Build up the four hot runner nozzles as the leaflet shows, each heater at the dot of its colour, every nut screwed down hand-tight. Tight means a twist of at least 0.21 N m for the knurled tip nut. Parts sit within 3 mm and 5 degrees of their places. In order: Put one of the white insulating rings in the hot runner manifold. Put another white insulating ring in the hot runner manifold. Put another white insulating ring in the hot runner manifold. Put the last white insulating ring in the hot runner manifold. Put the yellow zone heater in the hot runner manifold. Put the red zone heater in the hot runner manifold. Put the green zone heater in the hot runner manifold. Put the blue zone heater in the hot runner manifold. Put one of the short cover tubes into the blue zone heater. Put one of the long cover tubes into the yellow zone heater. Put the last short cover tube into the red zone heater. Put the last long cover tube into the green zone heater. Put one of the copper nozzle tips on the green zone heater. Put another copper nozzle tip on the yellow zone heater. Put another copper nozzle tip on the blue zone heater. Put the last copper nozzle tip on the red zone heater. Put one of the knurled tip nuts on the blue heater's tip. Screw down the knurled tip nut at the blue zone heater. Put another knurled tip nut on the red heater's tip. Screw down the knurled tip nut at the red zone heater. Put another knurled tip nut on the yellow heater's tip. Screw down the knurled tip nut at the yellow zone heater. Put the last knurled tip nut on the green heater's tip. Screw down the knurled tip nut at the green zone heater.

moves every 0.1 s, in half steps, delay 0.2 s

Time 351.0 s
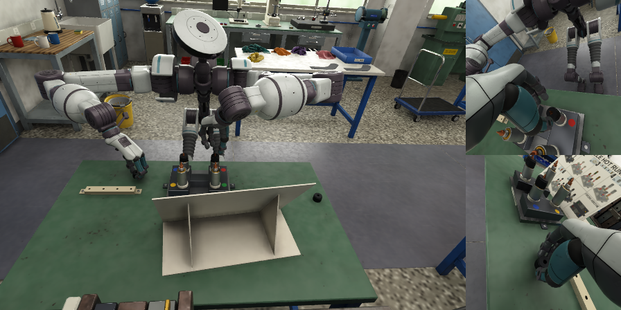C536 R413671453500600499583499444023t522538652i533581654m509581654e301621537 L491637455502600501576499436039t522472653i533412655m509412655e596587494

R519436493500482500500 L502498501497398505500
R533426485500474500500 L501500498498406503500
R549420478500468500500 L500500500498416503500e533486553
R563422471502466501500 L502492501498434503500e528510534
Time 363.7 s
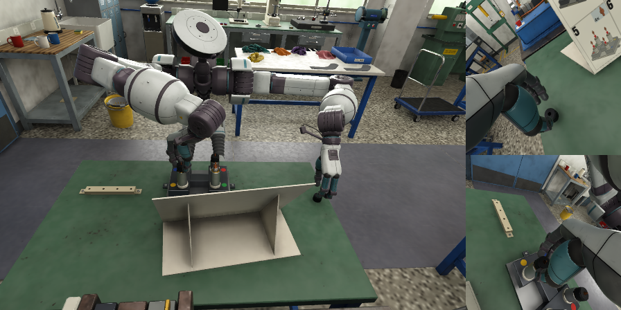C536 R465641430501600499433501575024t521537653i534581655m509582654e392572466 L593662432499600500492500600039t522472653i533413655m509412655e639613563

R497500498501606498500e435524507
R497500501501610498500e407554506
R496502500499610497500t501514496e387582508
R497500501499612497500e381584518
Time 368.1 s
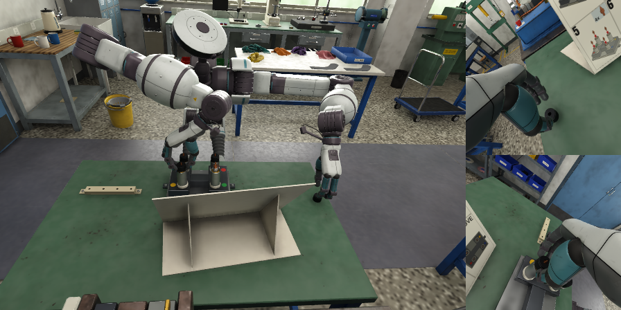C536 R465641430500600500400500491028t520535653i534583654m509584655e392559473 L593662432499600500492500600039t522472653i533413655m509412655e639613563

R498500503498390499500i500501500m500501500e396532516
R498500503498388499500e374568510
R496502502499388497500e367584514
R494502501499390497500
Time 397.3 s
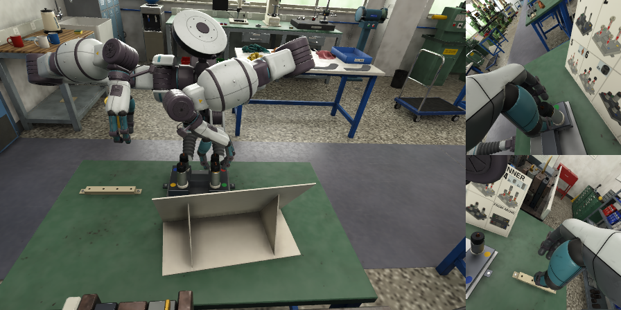C536 R419617438500600499499499400040t521528654i534587655m509588654e317595511 L493641433499600500403499475040t521472653i534412654m509412655e557560485

Lt500490500i500510500m500510500
L500498500500502500500t500490500i500510500m500506500
L500498500500506500500t500502500i500504500m500501500
L500500500500528500500t500496498i499501499m500503498
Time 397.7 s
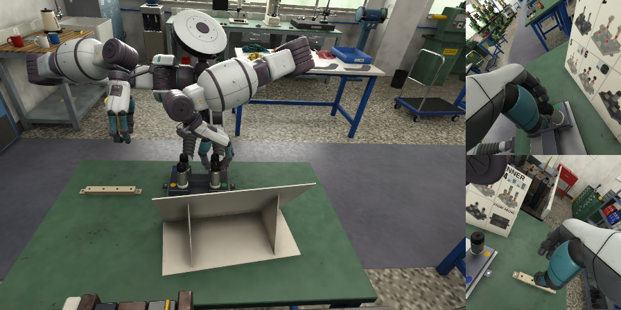C536 R419617438500600499499499400040t521528654i534587655m509588654e317595511 L493641433499600500403499476026t521466653i534418654m509419655e558560485

L500502500500554500500t501489496i499504498m500506497
L499500502500582500500t501483496i499506498m500508497e540490522
L499500502500598500500i499507498
L501500503499608502500t501485496i499507498m499508497
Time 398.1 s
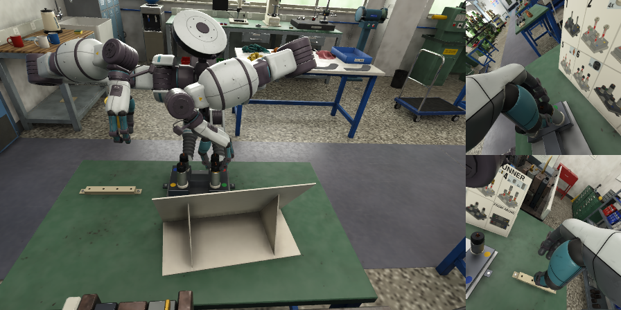C536 R419617438500600499499499400040t521528654i534587655m509588654e317595511 L493641433499600500400499495024t522465653i534420654m509421654e560560486

L501500503499610502500m499509497e610552530
L502500501499612502500i499508498e625584530
L502500501499610502500
L502500501500610504500
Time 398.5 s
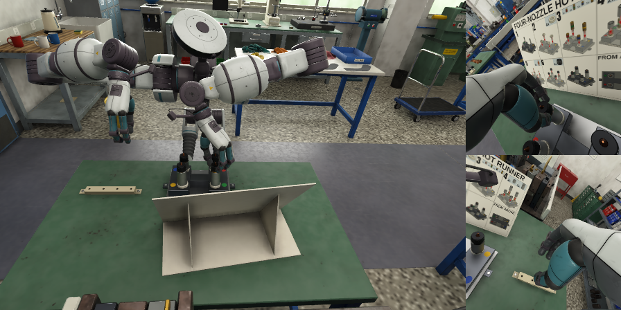C536 R418617438500600499499499400040t521528654i534587655m509588654e317594511 L493641433500600501422500563022t522463653i534420654m509420655e575563491

L500500500500610504500e608564562
L502500501500604504500
L500500500500598504500e575556551
L500500500501590506500
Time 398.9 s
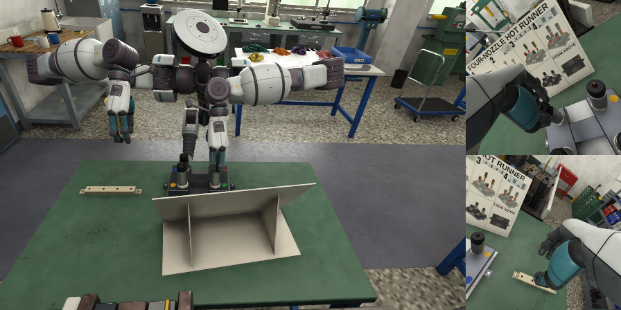C536 R419617438500600499499499400040t521528654i534587655m509588654e317595511 L493641433501600501488499599022t521464653i534420654m508421655e598578500

L500500500502584504500e540542527
L500500500502580504500
L500500500501578503500
L500502500501578503500
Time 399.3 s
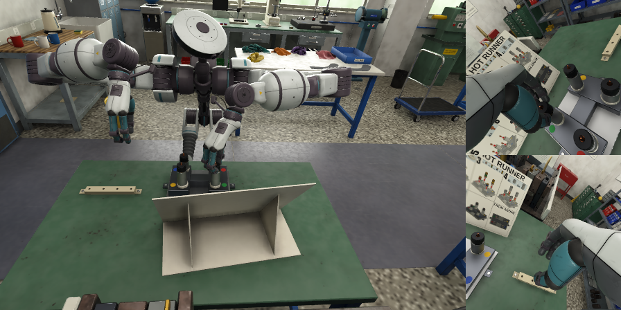C536 R419617438500600499499499400040t521528654i534587655m509588654e317594511 L493641433501600500551499586022t521464653i534421654m508421655e609587508

L498502499501580503500e493546477
L498500499503582502500
L498500499503584499500
L498502499503590499500e458536446
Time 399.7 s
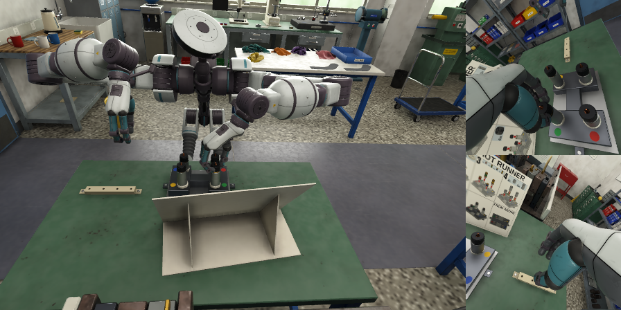C536 R419617438500600499499499400040t521528654i534587655m509588654e317594511 L494641433500600499589500546022t521464653i534421654m508421655e611597506

L497500501503600499500
L498500499503608499500e424524425
L498502499501612498500
L497500501501612498500e406496428
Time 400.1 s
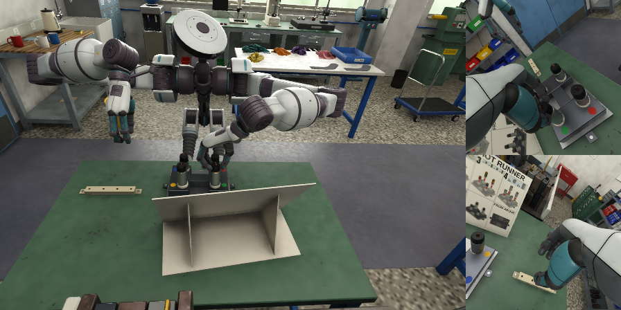C536 R419617438500600499499499400040t521528654i534587655m509588654e317595511 L494641433499600499599501485022t521464653i534421654m508422655e603605496

L497500501500610496500
L496500500500610496500e401482439
L496500500500612496500e404456450
Re499500502 L497500501499610494500e413406470
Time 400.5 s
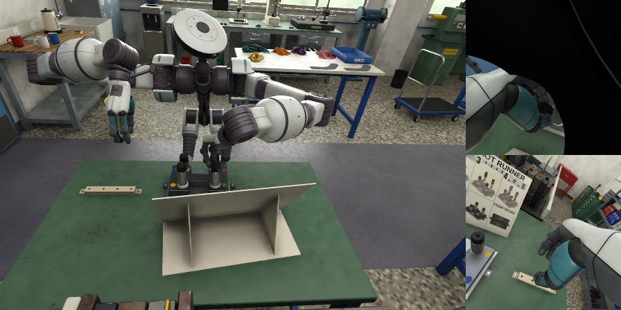C536 R419617438500600499499499400040t521528654i534587655m509588654e317594511 L494641433498600499560501420022t522465653i534421654m508422655e586606482

L497500501499602494500e421368491
L497498501499594494500e423354507
L500498500499584494500e431372514
L500498500499572494500e448410515
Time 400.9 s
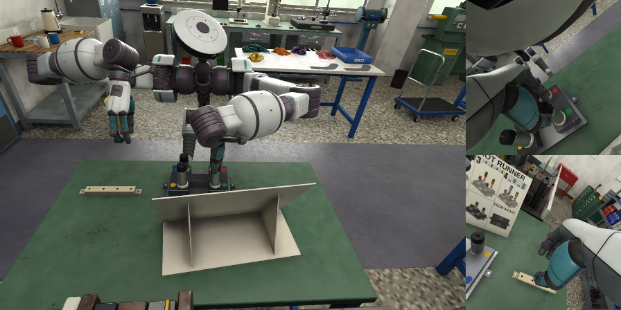C536 R419617438500600499499499400040t521528654i534587655m509588654e317594511 L493641433497600500489500401022t523465653i534421654m508422654e570592476

L500498500498546496500
Le487476506
Lt498485496m500506497
hold
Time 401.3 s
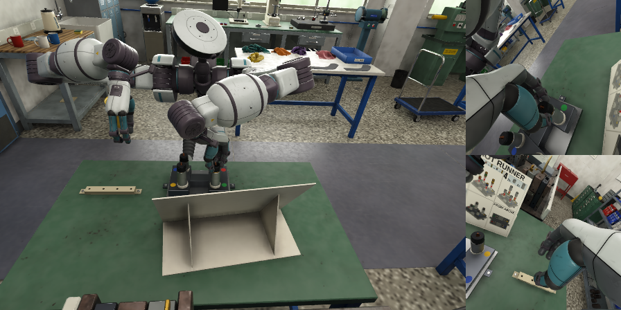C536 R418617438500600499499499400040t521528654i534587655m509588654e317594511 L493641433499600501443500418022t523464653i534420654m508422654e560574478

Lt499489497i499505498m500505498
Lt500496499i500502499m500502499
Lt501500500i500499500m500501500
L500498500498498499500t501501500m500499500
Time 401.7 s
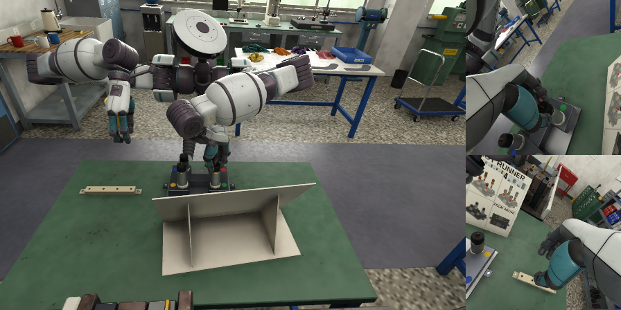C536 R419617438500600499499499400040t521528654i534587655m509588654e317594511 L493641433499600500442500419023t522465653i534420654m509422654e559572479

L500500500498494499500t500501500i500499500
L501500498500472500500t500501500i500499500m500499500
L503500499500444500500t500503500i500497500m500497500e513506501
L504500498500418500500t500506500i499493500m500492500e527502510
L503500499500400500500t499505500i499494500
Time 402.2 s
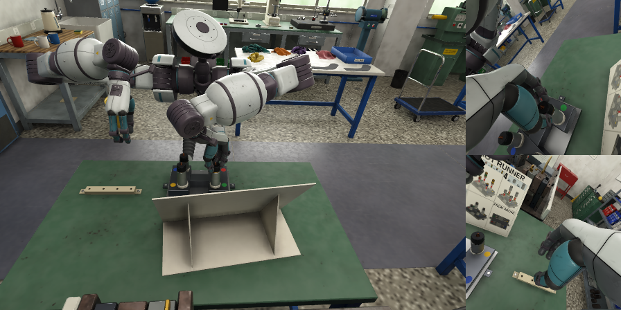C536 R418617438500600499499499400040t521528654i534587655m509588654e317594511 L493641433500600500448500414026t523466653i534419654m509420655e560572479

L503500499500390500500e575534520
L503500499501388503500e602574521
L504502500501388503500e616590529
L504502500501388503500e614584540
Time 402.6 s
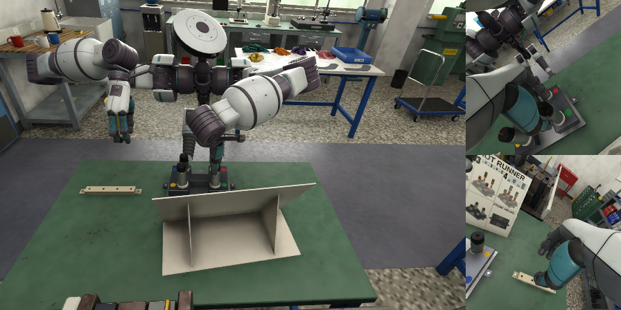C536 R418617438500600499499499400040t521528654i534587655m509588654e317594511 L493641433501600499511499401038t522472653i533412654m509413655e568575481

L503500502500388504500
L501498503500388504500
L501496503498388503500e587484580
L501498503498390503500e575464584
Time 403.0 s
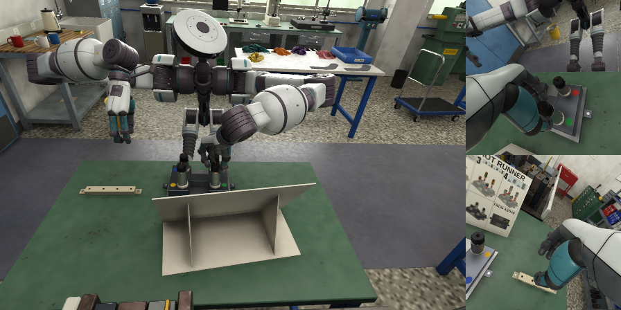C536 R419617438500600499499499400040t521528654i534587655m509588654e317594511 L494642433502600500578499437039t522472653i533412654m509412655e589589488

L501498503498398503500
L501498503498408503500e539440571
L502500501496418502500
L500498500496428502500e506422555
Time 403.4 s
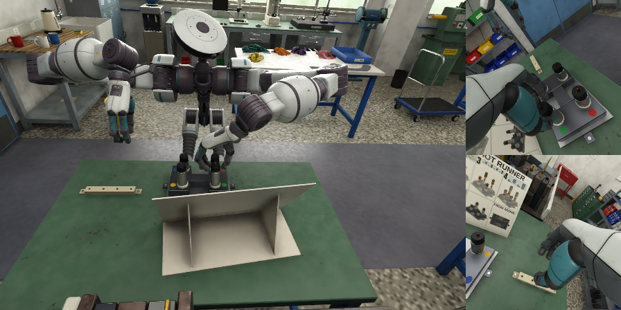C536 R419617438500600499499499400040t521528654i534587655m509588654e316594511 L493641433501600502600499508039t522472653i533412654m509412655e604582503

L499498502496436502500
L501498503497438501500e481426535
L501500503498438499500e486454519
L501500503498438499500e490478505
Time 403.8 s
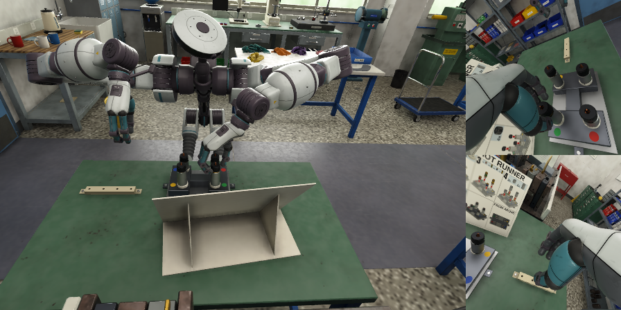C536 R419617438500600499499499400040t521528654i534587655m509588654e317594511 L493641433499600501582500557039t522472653i533412654m509412655e605568514

L500500500498438499500e491494495
L498500499497436498500e490508482
L498502499497426498500e487526464
L497500501497416498500e478540444
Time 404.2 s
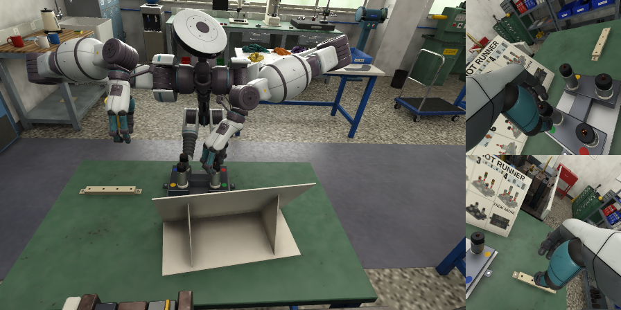C536 R419617438500600499499499400040t521528654i534587655m509588654e317594511 L493641434499600501550499586039t522472653i533412654m509412655e602562516

L497500501498406499500e461554422
L497500498499396497500e445568403
L497500498499390497500e422546402
L497502498500388496500
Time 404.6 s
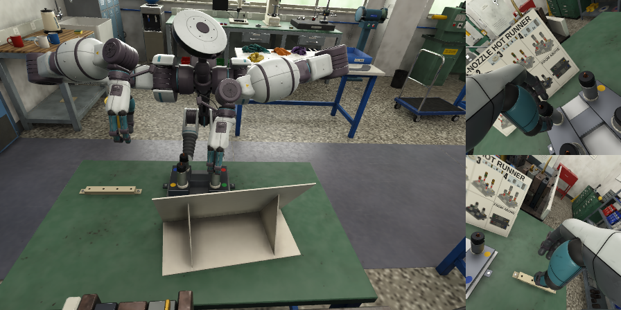C536 R419617438500600499499499400040t521528654i534587655m509588654e317594511 L493641434498600500496500600039t522472653i533412654m509412655e599570506

L497498501500388496500e388462438
L497498501500388496500e390460449
L498496499500390496500e397466458
L498500499503390495500e398456470
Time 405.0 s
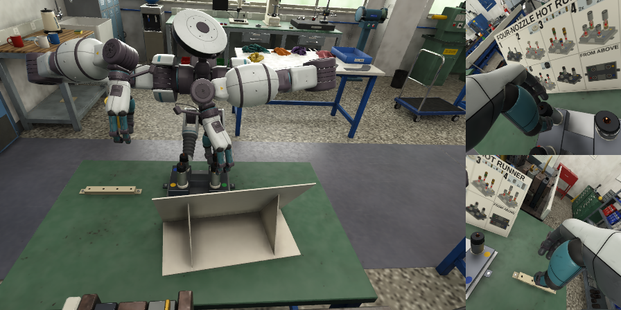C536 R419617438500600499499499400040t521528654i534587655m509588654e317594511 L493642433497600500427498568039t522472653i533412654m509412655e582574490

L501500498503400495500e406438489
L501498498502414497500e425448496
L500496500501444498500e454472498
L501498498501476498500
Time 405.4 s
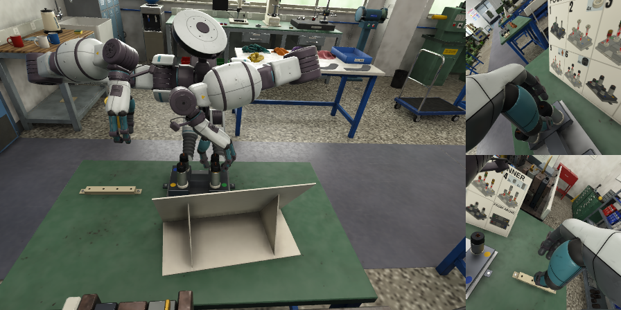C536 R419617438500600499499499400040t521528654i534587655m509588654e317594511 L493642433499600500400499500039t522472653i533412654m509412655e563564484

hold
hold
Lt500499500m500501500
Lt500496500i500503500m500504500
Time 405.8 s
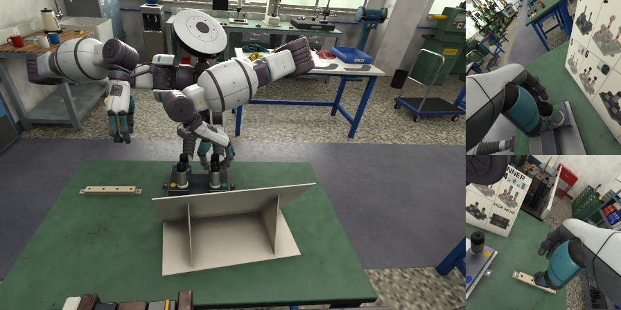C536 R419617438500600499499499400040t521528654i534587655m509588654e317594511 L493641433499600500403499475039t522472653i533412654m509412655e558561484

Lt500492500i500507500m500508500
L500500500500502500500t499490500i500510500m500510500
Lt499491500i500511500m500505500
L500500500500506500500t500503500i500505500m501500500
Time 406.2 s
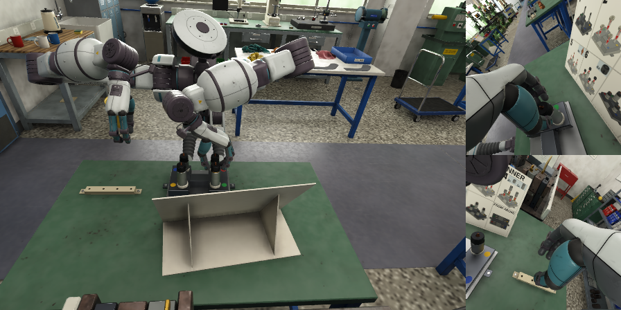C536 R419617438500600499499499400040t521528654i534587655m509588654e317594511 L493641433500600500403500475032t522468653i533415654m509416655e557561484

L499500502500528500500t500498499i500500499m500503498
L499502502500554500500t501491497i499502498m500506497e523488516
L500500500500582500500t501484496i499505498m499508497
L502500501500600500500t501485496i499507498
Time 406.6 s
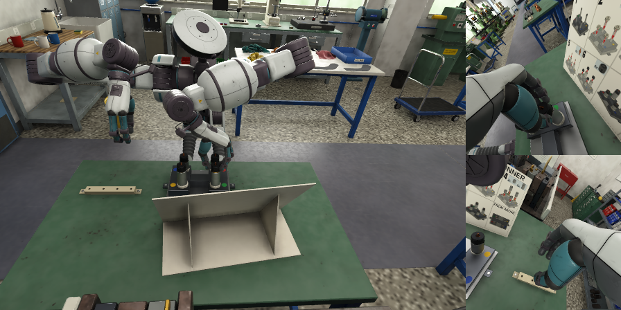C536 R419617438500600499499499400040t521528654i534587655m509588654e317594511 L493641433500600500401500483026t521467653i534421655m509420655e558561485

L502500501499608502500
L502500501499610502500i499507498m500508497e607540536
L502500501499610502500e624578532
L502500501499610502500
